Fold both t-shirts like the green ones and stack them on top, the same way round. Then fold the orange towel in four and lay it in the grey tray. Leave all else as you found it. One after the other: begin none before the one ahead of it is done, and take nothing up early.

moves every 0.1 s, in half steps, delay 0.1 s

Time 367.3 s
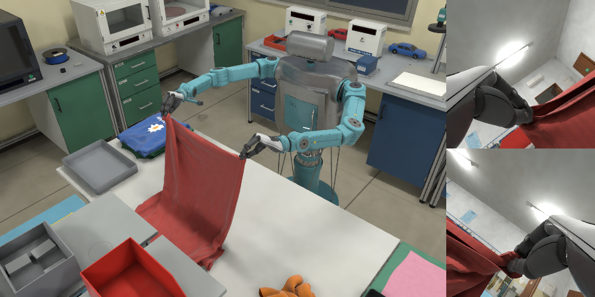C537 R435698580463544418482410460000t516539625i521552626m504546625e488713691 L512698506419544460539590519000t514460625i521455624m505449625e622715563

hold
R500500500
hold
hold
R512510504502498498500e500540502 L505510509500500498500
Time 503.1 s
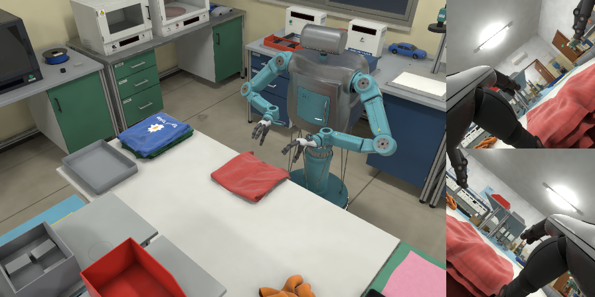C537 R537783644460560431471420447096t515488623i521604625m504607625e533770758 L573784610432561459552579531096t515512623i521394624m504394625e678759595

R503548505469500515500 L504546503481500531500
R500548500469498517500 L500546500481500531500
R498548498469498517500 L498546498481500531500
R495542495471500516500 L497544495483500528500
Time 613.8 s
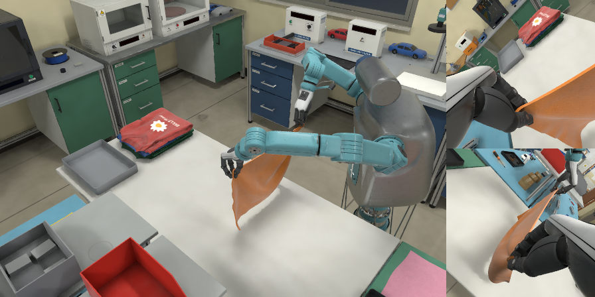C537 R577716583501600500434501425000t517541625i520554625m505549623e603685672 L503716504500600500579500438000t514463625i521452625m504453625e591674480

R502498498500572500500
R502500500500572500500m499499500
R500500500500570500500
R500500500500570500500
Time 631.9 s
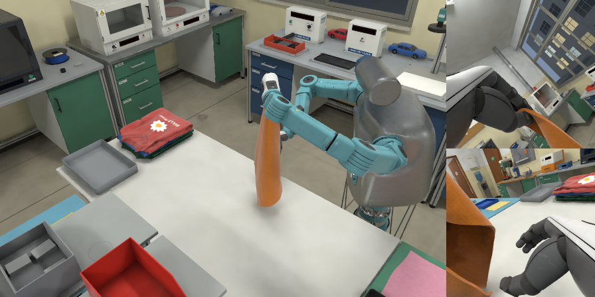C537 R544762585473552419405500531055t515512624i521582625m504582625e605726682 L537659552491564576507577436000t514463625i521451625m504453625e597675471

hold
hold
hold
hold
hold
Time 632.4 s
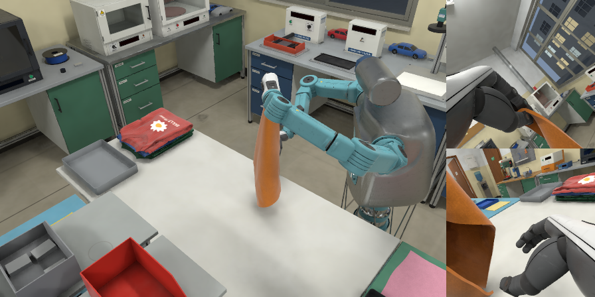C537 R544762585473552419405500531055t515512624i521582625m504582625e605726682 L537659552491564576507577436000t514463625i521451625m504453625e597675471

hold
hold
hold
R499502496500490500500
R495502493500482500500
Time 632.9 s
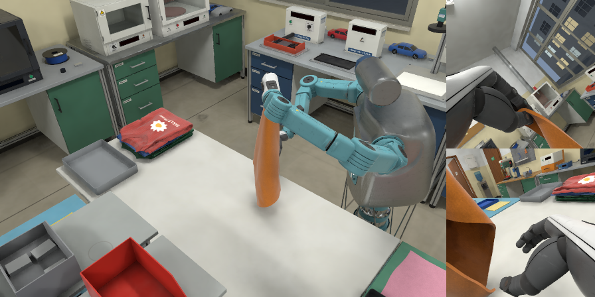C537 R544762584474552419405500530055t515512624i521582625m504582625e605726682 L537659552491564576507577436000t514463625i521451625m504453625e597675471

R493504491498476500500
R494504489498470500500e494474499
R492504487498468500500
R490504484498466500500
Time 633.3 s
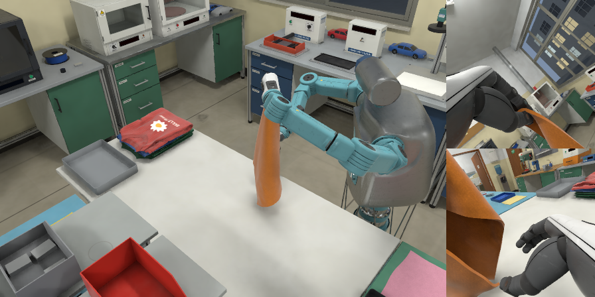C537 R543763582490552415401500511055t515512624i521582625m504582625e605723683 L537659552491564576507577436000t514463625i521452625m504453625e597675471

R492504485498466500500
R492504487498470500500
R494504489498474500500
R495502491500478500500
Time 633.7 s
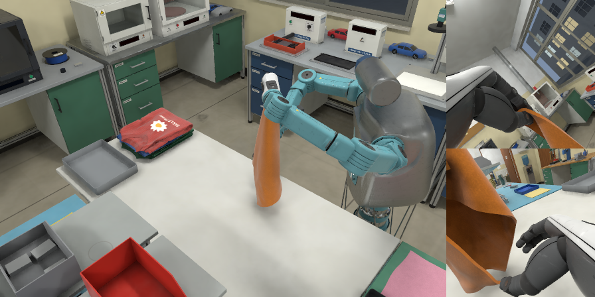C537 R542764579511550414401500488055t515512624i521582625m504582625e601717679 L537659552491564576507577436000t514463625i521452625m504453625e597675471

R497500495500488500500
R498500498500496500500
hold
hold
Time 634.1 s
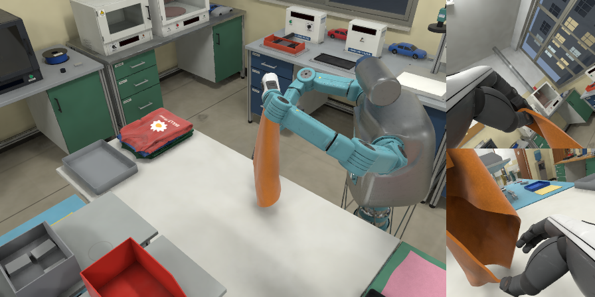C537 R542764578518550415402500480055t515512624i521582625m504582625e599713675 L537659552491564576507577436000t514463625i521452625m504453625e597675471

hold
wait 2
R505502493t500503500i500497500m500497500
R510506485t500505500i500495500m500495500
R516508478498498500500i500495500
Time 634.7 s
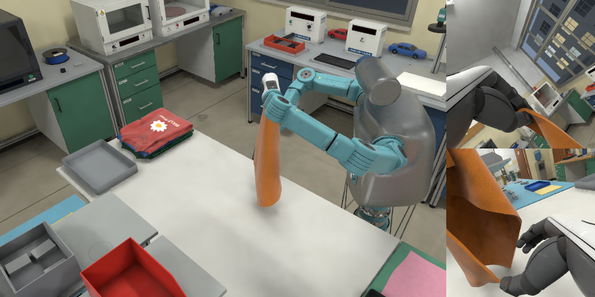C537 R543764577518550415402500480053t515513624i521580625m504581625e599713675 L537659552491564576507577436000t514463625i521452625m504453625e597675471

R516510474t500504500i500495500m500495500
R519510473498498500500t500501500i500499500m499500500
R521510471498498500500t501508499i500495499m500498499
R519510473496498499500t500501500i500499500m500498500
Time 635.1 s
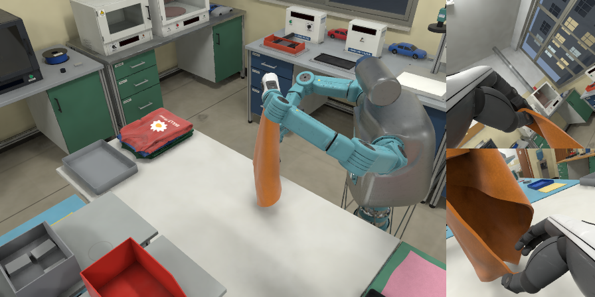C537 R546766571519549415402500479044t515517624i521576625m504577625e598718674 L537659552491564576507577436000t514463625i521452625m504453625e597675471

R516510474t500505500i500496500
R516508478498498500500t501514497i500490498m500494499
R513506482t500499500i500501500m500499500
R508504489
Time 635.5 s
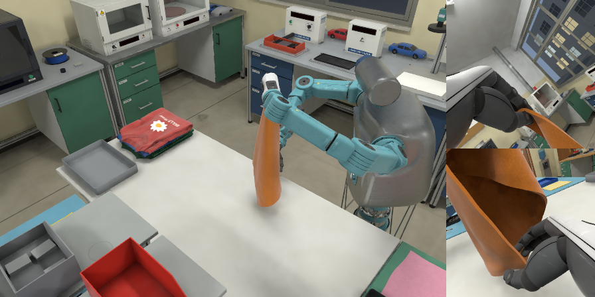C537 R550768566520547414403500477028t516527623i521568624m504572624e597722673 L537659552491564576507577436000t514463625i521452625m504453625e597675471

hold
R500500500
hold
Rt500502500i500498500m500498500
Rt500504500i500496500m500496500
hold
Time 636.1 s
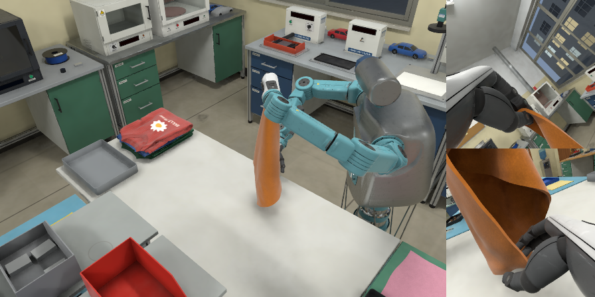C537 R551768565520547414403500477039t515520624i521574625m504573625e597724672 L537659552491564576507577436000t514463625i521452625m504453625e597675471

Rt500504500i500496500m500496500
Rt500503500i500496500m500496500
Rt500503500i500496500m500496500
Rt500503500i500496500m500496500
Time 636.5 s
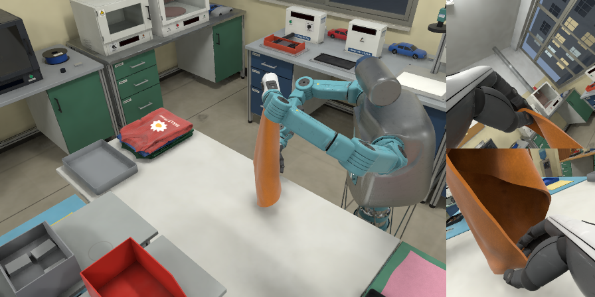C537 R551768565520547414403500477029t515524624i521569625m504568625e597724672 L537659552491564576507577436000t514463625i521452625m504453625e597675471

Rt500503500i500496500m500496500
Rt500503500i500496500m500496500
Rt500504500i500496500m500496500
Ri500496500m500496500
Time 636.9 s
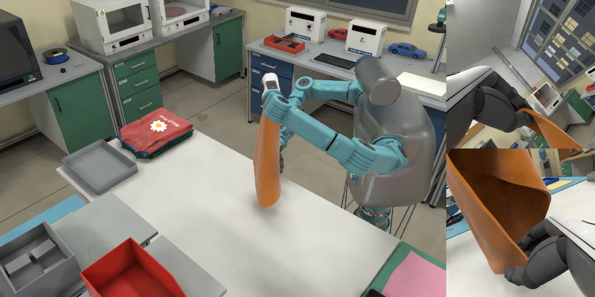C537 R551768565520547414403500477021t516527624i521564625m504564625e597724672 L537659552491564576507577436000t514463625i521452625m504453625e597675471

Rt499504500i500496500m500496500
Rt499504500i500496500m500496500
Ri500496500m500496500
Rt500504500i500496500m500496500
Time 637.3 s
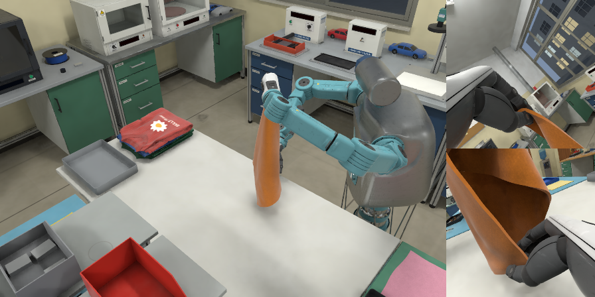C537 R551768565520547414403500477012t515532624i521560625m504559625e597724672 L537659552491564576507577436000t514463625i521452625m504453625e597675471

Rt500504500i500496500m500496500
Rt500504500i500496500m500496500
Rt500504500i500495500m500496500
Rt500504500i500495500m500495500
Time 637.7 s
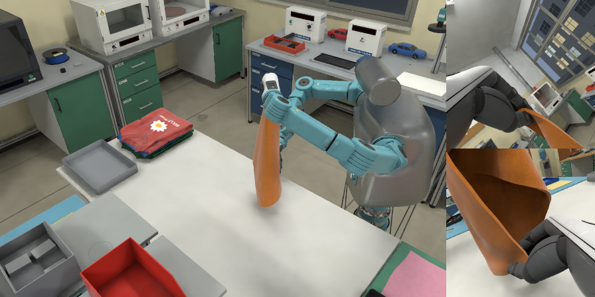C537 R551768565520547414403500477004t515536624i521555625m504554625e597724672 L537659552491564576507577436000t514463625i521452625m504453625e597675471

Rt500505500i500494500m500495500
Rt500507500i500494499m500494500
Rt501509497m500497498
Rt502523491i498485494m501491495
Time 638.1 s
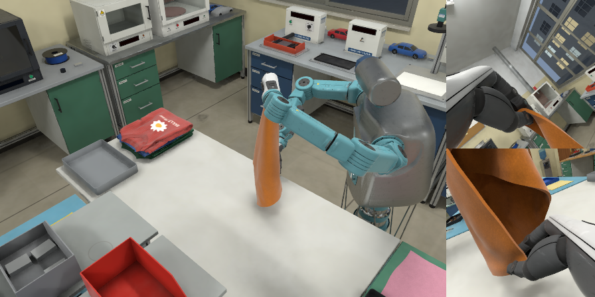C537 R551768565520547414403500477001t515535626i522552626m504551627e597724672 L537659552491564576507577436000t514463625i521452625m504453625e597675471

Rt503534485i497478490m501487493
Rt504537483i497477488m501486493
hold
hold
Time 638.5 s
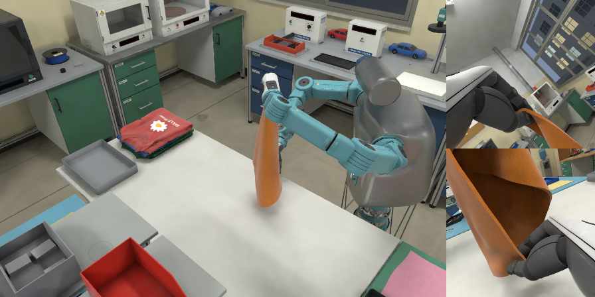C537 R551768565520547414403500477000t515535626i521549625m505551627e597724672 L537659552491564576507577436000t514463625i521452625m504453625e597675471

Ri497478489
hold
hold
hold
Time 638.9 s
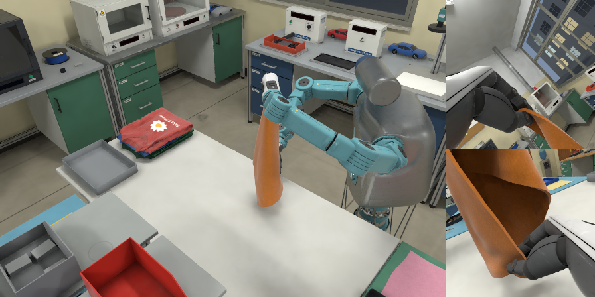C537 R551768565520547414403500477000t516536626i522550625m503550626e597724672 L537659552491564576507577436000t514463625i521452625m504453625e597675471

Rt504537483
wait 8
R507496507504504501500 L489504490498496498500
R514494516510508500500 L479510480494492497500
R519490521514510500500 L474512476492490497500
R521488524516512499500 L472516473492490497500
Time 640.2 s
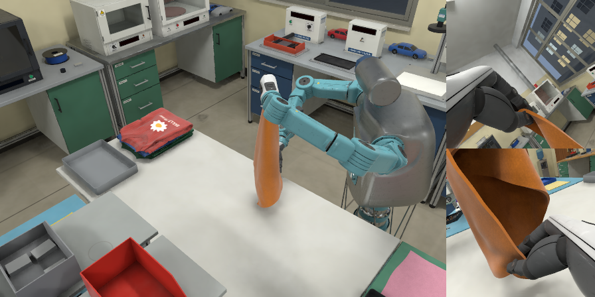C537 R552768567518550415402501480000t516536626i522550625m504549626e598722674 L534660550490566575510575435000t514463625i521452625m504453625e597675471

R523484524518514499500 L468520471491488494500
R522482526520516499500e506446511 L463522468491486494500
R524480526520516499500e505440505 L463524466491486494500
R524478528522516500500 L461528465489486494500
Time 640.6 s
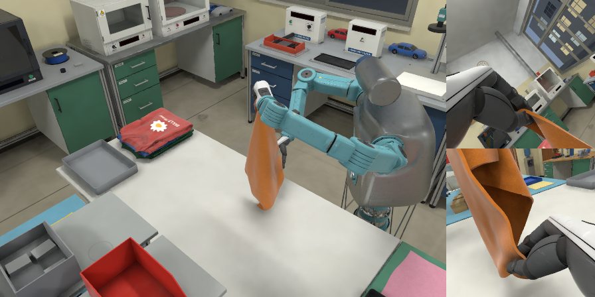C537 R556765572509561421400503491000t516536626i522550625m504549626e600713677 L527664544486571569518571432000t514463625i521452625m504453625e597675472

R524476528524516500500 L461530465487484494500e491506505
R524472526525518498500 L459534465487484494500e491508505
R524468526527520498500 L457540463489482494500
R522464526527520498500 L459544465487482492500
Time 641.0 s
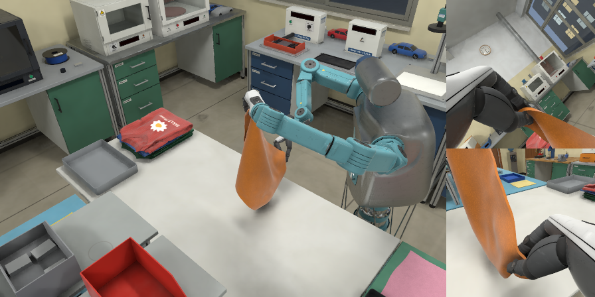C537 R561760579500573432400504504000t515536626i522550625m504549626e601700677 L519671536482577561529564429000t514463625i521452625m504453625e595676473

R523462524527520498500 L461546465487482492500
R521458524529520498500 L460548469487482494500
R519458521529520498500 L462552470487482494500
R517456519528520500500e517424456 L462552470487482494500
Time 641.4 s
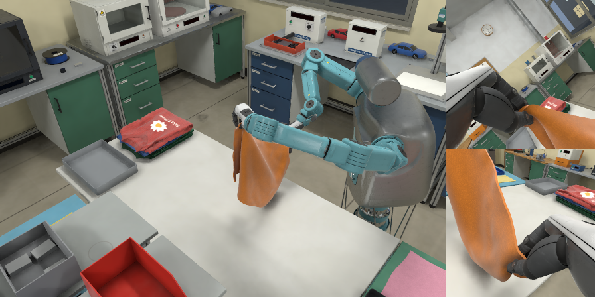C537 R565752585491585448402502520000t515536626i522550626m504549626e603685672 L510681528479583551542555428000t514463625i521452625m504453625e594676474

R516454517528520500500 L464554472485482494500
R514452516527520498500 L468556475485482492500
R510452514527520498500 L471556477487482492500
R507452509527520498500 L473556479489482494500
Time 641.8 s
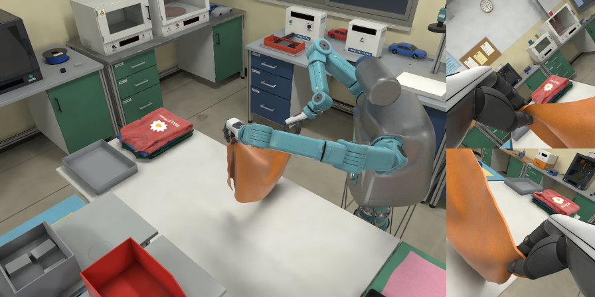C537 R568743591485594468406497535000t515537626i522550626m504549626e608670664 L502693522478589540554545429000t514463625i521452625m504453625e592677475

R503452507525518498500 L475556482489482494500
R501454504524518500500 L478556484487484494500
R501456504522516500500 L482552487489486494500
R501458504522516500500e501486466 L483550489489486494500
